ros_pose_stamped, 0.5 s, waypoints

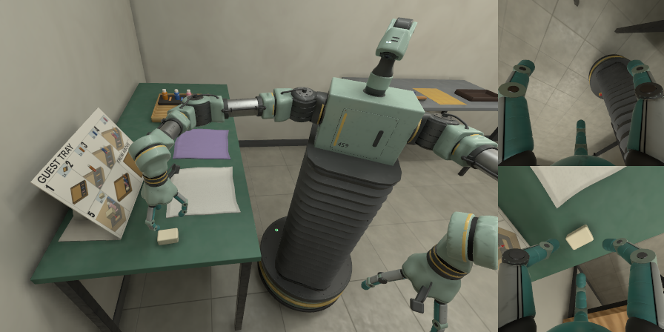R 492 -519 123, -1 0 -100, 48 88 -1, 74, tips 0 -45 147, 39 22 147, -39 23 146. L 526 134 167, -1 0 -100, 0 -100 0, 142, tips 0 82 147, 71 -41 147, -71 -41 147. Base. Camera 862 -172 715, -75 -20 -64, -31 95 7
right_pose: {position: {x: 0.4919, y: -0.5189, z: 0.1225}, orientation: {x: -0.249, y: -0.969, z: 0.002, w: 0.004}}
right_gripper: {position: 0.0742}
right_thumb: {thumb_x: 0.0000, thumb_y: -0.0453, thumb_z: 0.1466}
right_index: {index_x: 0.0390, index_y: 0.0224, index_z: 0.1465}
right_middle: {middle_x: -0.0390, middle_y: 0.0225, middle_z: 0.1465}
left_pose: {position: {x: 0.5259, y: 0.1335, z: 0.1673}, orientation: {x: 1.000, y: 0.001, z: -0.003, w: 0.000}}
left_gripper: {position: 0.1421}
left_thumb: {thumb_x: 0.0000, thumb_y: 0.0820, thumb_z: 0.1466}
left_index: {index_x: 0.0711, index_y: -0.0410, index_z: 0.1465}
left_middle: {middle_x: -0.0711, middle_y: -0.0410, middle_z: 0.1465}
base: {forward: 0.0000, left: 0.0000, turn_left: 0.000}

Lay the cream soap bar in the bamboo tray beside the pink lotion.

right_pose: {position: {x: 0.4895, y: -0.5209, z: 0.1228}, orientation: {x: -0.249, y: -0.968, z: 0.001, w: 0.003}}
right_gripper: {position: 0.0740}
right_thumb: {thumb_x: 0.0000, thumb_y: -0.0454, thumb_z: 0.1465}
right_index: {index_x: 0.0401, index_y: 0.0229, index_z: 0.1466}
right_middle: {middle_x: -0.0390, middle_y: 0.0226, middle_z: 0.1464}
left_pose: {position: {x: 0.5236, y: 0.1317, z: 0.1692}, orientation: {x: 1.000, y: 0.000, z: -0.001, w: -0.001}}
base: {forward: -0.0003, left: -0.0001, turn_left: -0.001}
